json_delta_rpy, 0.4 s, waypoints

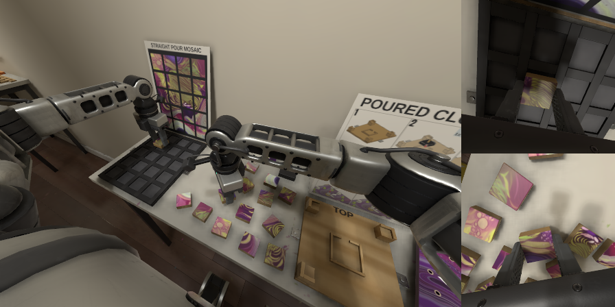R 329 148 42, 0 0 -100, 72 70 0, 41. L 427 488 46, 0 0 -100, -1 -100 0, 41. Base. Head 25 44. Camera 114 35 433, 65 30 -69, 42 -91 0

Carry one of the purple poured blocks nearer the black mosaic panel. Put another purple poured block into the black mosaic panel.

{"right": {"position": {"x": 0.0, "y": 0.0, "z": -16.0}, "rotation": {"roll": 0.0, "pitch": 0.0, "yaw": -0.2}, "grip": 0.28}, "left": {"position": {"x": 0.0, "y": 0.0, "z": -12.0}, "rotation": {"roll": 0.0, "pitch": 0.1, "yaw": -0.3}, "grip": 0.28}, "head": {"pan": -0.1, "tilt": 0.0}}
